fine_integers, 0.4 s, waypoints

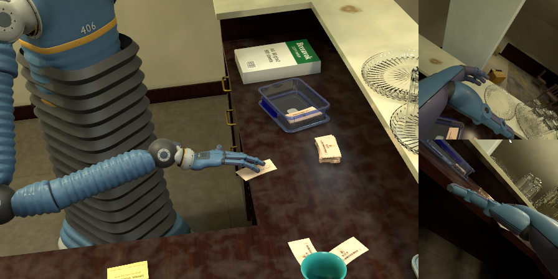R 634 26 718, 33 35 -88, 67 57 48, 93, tips 126 40 80, 27 137 131, 5 158 130, -12 138 131. L 670 364 1258, 92 -18 -34, -14 -98 13, 116, tips 15 27 139, 23 -111 142, 6 -111 142, -11 -111 137. Camera 1545 -929 1755, -60 58 -55, 74 66 -11
63401,2606,71776,11974,26367,7006,9287,12607,3989,8017,2682,13747,13113,513,15806,12965,-1219,13775,13067,66997,36389,125751,24262,-635,16846,11620,1506,2677,13883,2306,-11087,14217,603,-11080,14210,-1055,-11149,13747

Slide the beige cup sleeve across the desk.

61660,3186,73069,12205,26249,6999,9193,12614,3980,8006,2604,13524,13205,508,15742,12941,-1042,13464,13076,66977,36416,125723,24268,-631,16847,11620,1505,2676,13883,2306,-11087,14217,603,-11079,14211,-1056,-11149,13747
